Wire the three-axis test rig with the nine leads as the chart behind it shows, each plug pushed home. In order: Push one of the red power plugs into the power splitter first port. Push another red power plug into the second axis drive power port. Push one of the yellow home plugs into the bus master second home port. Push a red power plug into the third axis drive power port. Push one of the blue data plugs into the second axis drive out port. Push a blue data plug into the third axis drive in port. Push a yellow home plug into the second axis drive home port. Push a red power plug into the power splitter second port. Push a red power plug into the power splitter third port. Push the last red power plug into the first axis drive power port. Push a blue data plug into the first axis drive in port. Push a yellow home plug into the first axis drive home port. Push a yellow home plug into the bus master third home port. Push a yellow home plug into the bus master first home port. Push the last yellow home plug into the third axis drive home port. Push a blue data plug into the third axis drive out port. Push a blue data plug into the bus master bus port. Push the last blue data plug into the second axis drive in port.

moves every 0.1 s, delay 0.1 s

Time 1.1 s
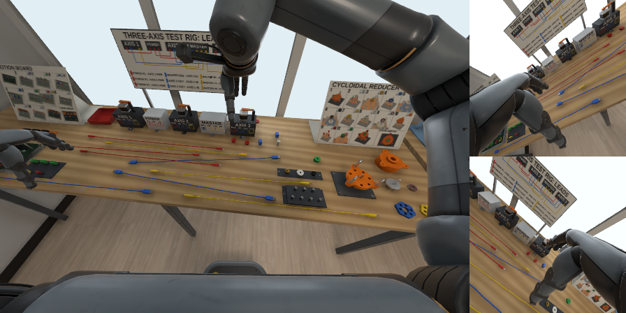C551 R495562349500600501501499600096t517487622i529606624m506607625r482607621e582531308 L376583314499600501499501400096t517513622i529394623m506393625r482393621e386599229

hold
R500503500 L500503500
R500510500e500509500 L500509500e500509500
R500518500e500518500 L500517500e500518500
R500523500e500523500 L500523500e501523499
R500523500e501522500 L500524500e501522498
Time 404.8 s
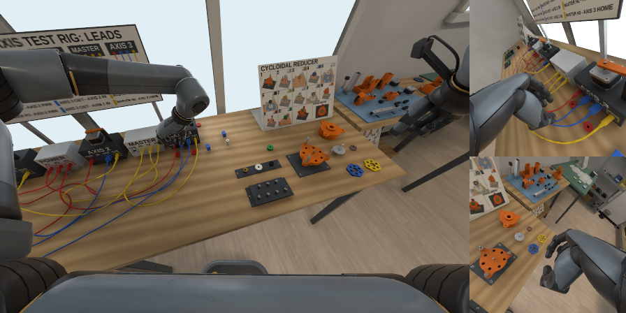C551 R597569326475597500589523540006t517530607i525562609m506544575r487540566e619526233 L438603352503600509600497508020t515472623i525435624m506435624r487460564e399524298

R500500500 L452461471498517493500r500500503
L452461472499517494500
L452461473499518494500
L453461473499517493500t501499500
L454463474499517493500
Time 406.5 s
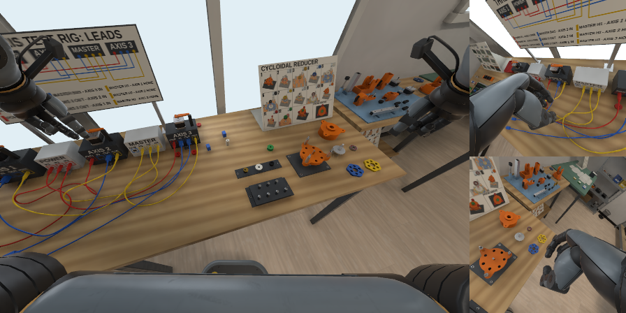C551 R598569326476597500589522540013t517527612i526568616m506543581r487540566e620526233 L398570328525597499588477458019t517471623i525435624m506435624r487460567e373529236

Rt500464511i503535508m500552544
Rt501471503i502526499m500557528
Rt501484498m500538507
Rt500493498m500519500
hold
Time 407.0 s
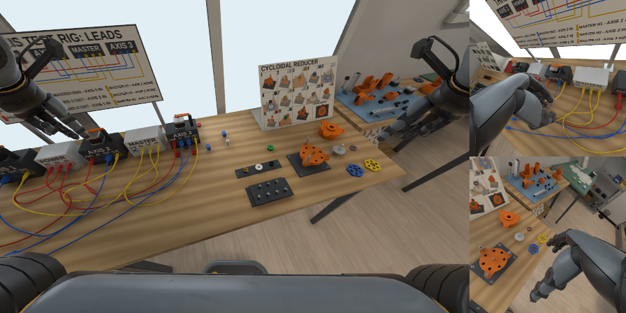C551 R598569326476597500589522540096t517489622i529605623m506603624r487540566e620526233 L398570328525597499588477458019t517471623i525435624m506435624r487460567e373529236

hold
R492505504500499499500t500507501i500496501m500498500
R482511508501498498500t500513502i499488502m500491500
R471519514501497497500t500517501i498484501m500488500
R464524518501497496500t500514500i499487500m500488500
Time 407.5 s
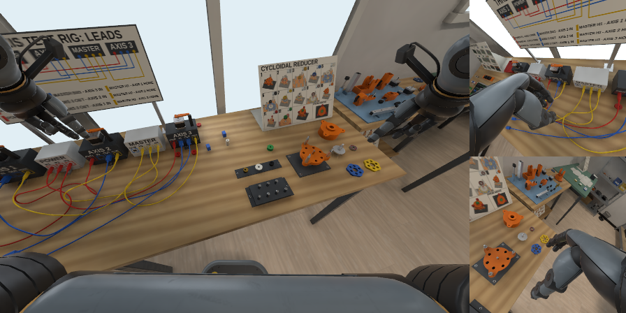C551 R591573330478598500588520543082t517499624i528595625m506599625r487540566e620526239 L398570328525597499588477458019t517471623i525435624m506435624r487460567e373529237

R457528522502496495500t500511500i499489500m500488500
R453531523502495495500t500512500i499489500m500488500
R451532523502495495500t500515500i499487500m500488500
R451532524502495495500t500515500i499489500m500488500e484504562
R451532524502495495500i499488500m500488500e478507562
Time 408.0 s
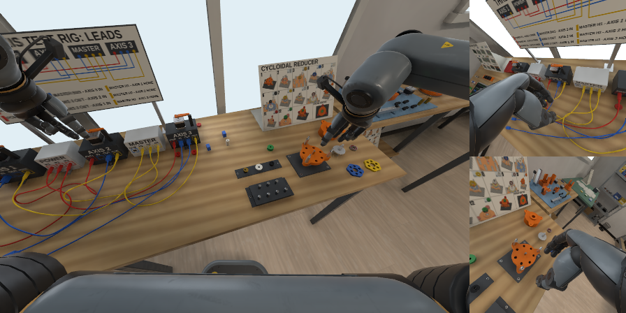C551 R566590342487599501586510551043t517519624i526577625m506581625r487540566e616527269 L398570328525597499588477458019t517471623i525435624m506435624r487460567e373529237

R451532523502495495500t500503500i500495500m500488500e472510560
R451533523502494495500t500501500i499495500m500495500e466513557
R452532524503494495500t500502500i500497500m500495500
R452532523503495495500t500507499i500495499m500497499r500500499
R453530522502495495500t500501500i500499500m500498500r500500501
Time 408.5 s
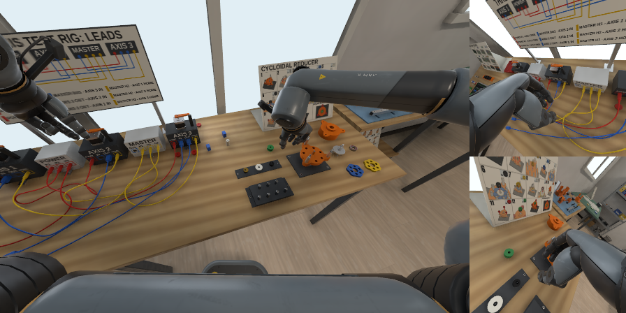C551 R540608355497600504581500559027t517525623i525568625m506569625r487540566e597534299 L398570328525597499588477458019t517471623i525435624m506435624r487460567e373529236

R460526519502496496500t500505499i500497499m500497499r500501500
R469521516502497497500t500498500i500501500m500500501r500500501
R479514511502498498500i500501500
R489508506501498499500
R496503502
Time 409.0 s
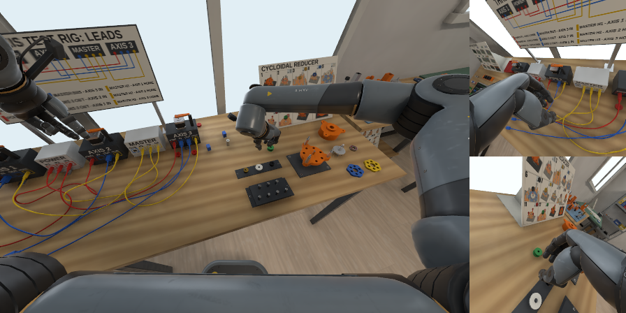C551 R525618362502600506577494563026t517526623i525568624m506568625r487540567e581541310 L398570328525597499588477458019t517471623i525435624m506435624r487460567e373529236

Rm500500499
hold
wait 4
R501500501
hold
hold
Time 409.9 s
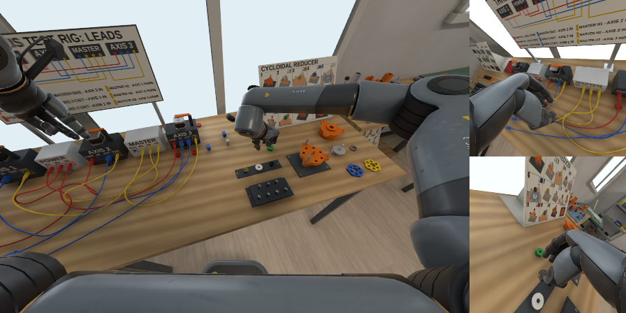C551 R525618363502600506577495564026t517525623i525568624m506568624r487540567e581541310 L398570328525597499588477458019t517471623i525435624m506435624r487460567e373529236

hold
B500500502
B500500506
B500500514
B500500522
R499499499 L499500499 B500500530
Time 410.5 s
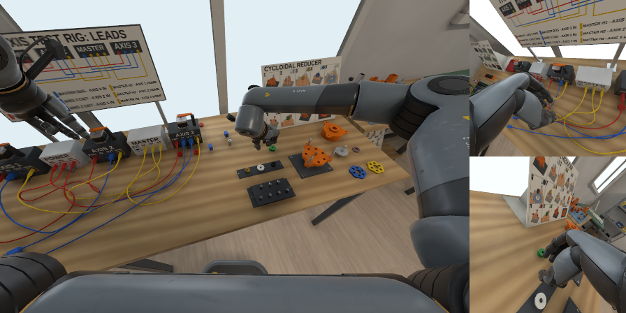C551 R525618363502600506577495564026t517525623i525568624m506568624r487540567e581541310 L398570328525597499588477458019t517471623i525435624m506435624r487460567e373529236

R498499499 B500500536
L499500499 B500500542
B500500548
B500500554
B500500559
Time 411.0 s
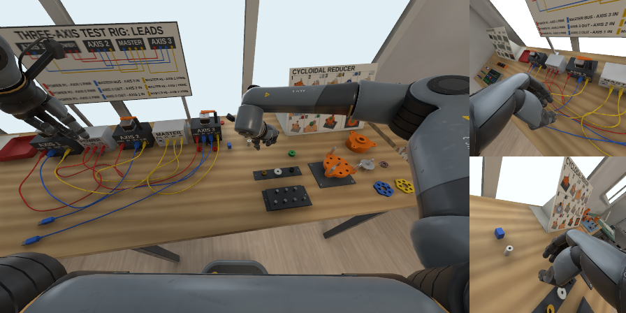C551 R525618363502600506577495564026t517525623i525568624m506568624r487540567e581541310 L398570328525597499588477458019t517471623i525435624m506435624r487460567e373529236

R499500500 L499500499 B500500564
B500500569
B500500574
B500500577
B500500580
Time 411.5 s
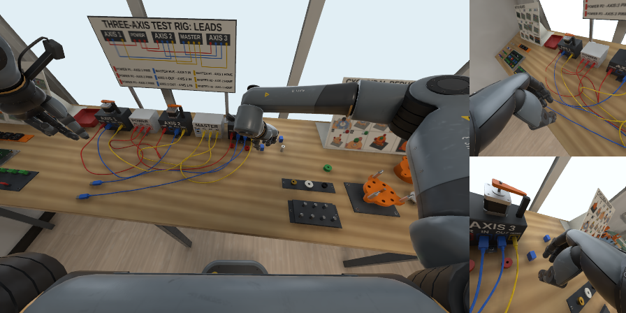C551 R525618363502600506577495564026t517525623i525568624m506568624r487540567e581541310 L398570328525597499588477458019t517471623i525435624m506435624r487460567e373529236

B500500582
B500500584
B500500586
R499499500 L500499499 B500500587
B500500586
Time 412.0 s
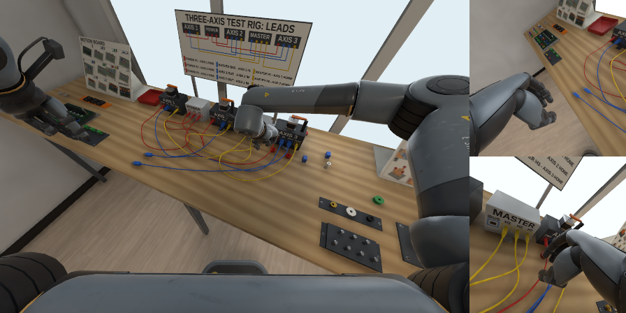C551 R524618363502600506577495564026t517525623i525568624m506568624r487540567e581541310 L397570328525597499588477458019t517471623i525435624m506435624r487460567e373529236

L500500499 B500500586
B500500585
R501500499 B500500583
B500500580
B500500577
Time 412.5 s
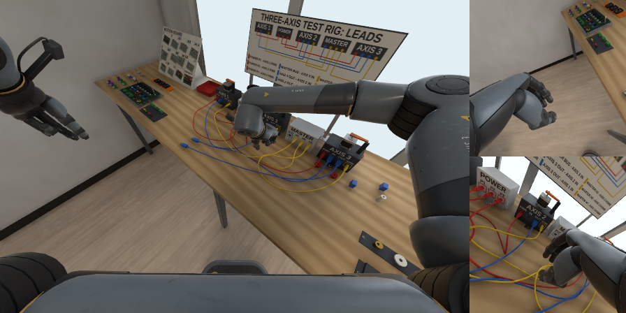C551 R524618363502600506577495564026t517525623i525568624m506568624r487540567e581541310 L397570328525597499588477458019t517471623i525435624m506435624r487460567e373529236

B500500573
B500500569
B500500564
R501500500 B500500559
L501499500 B500500553
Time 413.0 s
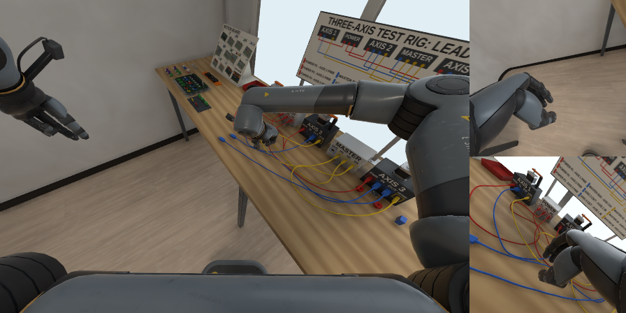C551 R525618363502600506577495564026t517525623i525568624m506568624r487540567e581541310 L397570328525597499588477458019t517471623i525435624m506435624r487460567e373529236

B500500547
L501500501 B500500540
R501500500 L501500501 B500500534
B500500527
B500500521
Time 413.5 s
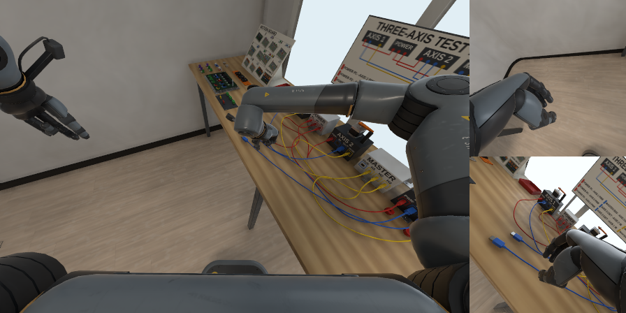C551 R525618363502600506577494564026t517525623i525568624m506568624r487540567e581541310 L398570328525597499588477458019t517471623i525435624m506435624r487460567e373529236

R501500499 B500500513
R502500499 L502500501
B507500498
L501500500 B521500490
B537499483
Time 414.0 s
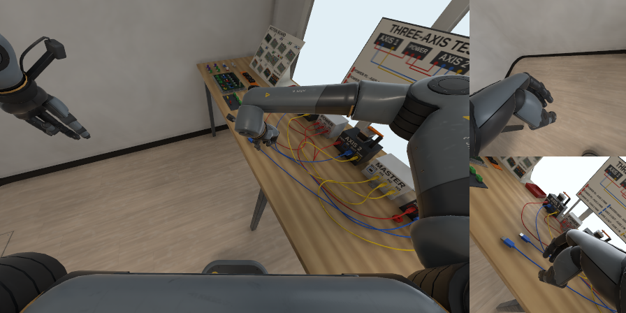C551 R525617363502600507577494564026t517525623i525568624m506568624r487540567e581541312 L398569329525597500588477458019t517471623i525435624m506435624r487460567e373529239

B547499478
L501502508 B548499478
R501501502 B542499482
B529500487
L500497492
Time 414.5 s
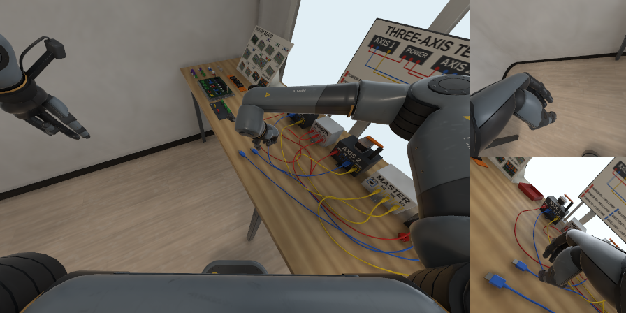C551 R525619362502600505577495564026t517525623i525568624m506568624r487540567e581541308 L398570328525597499588477458019t517471623i525435624m506435624r487460567e373529234

hold
hold
L500499498501500500500
R500502503 L501501504
hold
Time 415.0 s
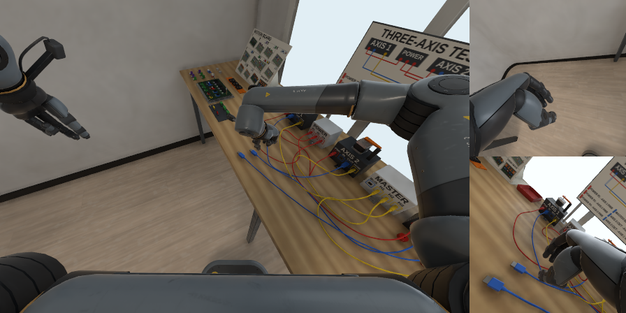C551 R525618363502600506577495564026t517525623i525568624m506568624r487540567e581541310 L398570328525597500588477458019t517471623i525435624m506435624r487460567e373529236

hold
hold
hold
hold
R503506500500501500500
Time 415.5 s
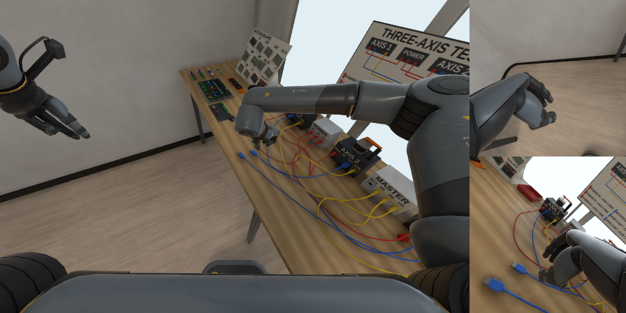C551 R525618363502600506577495564026t517525623i525568624m506568624r487540567e581541310 L398570328525597500588477458019t517471623i525435624m506435624r487460567e373529237

R505510498
hold
R501501499
hold
hold
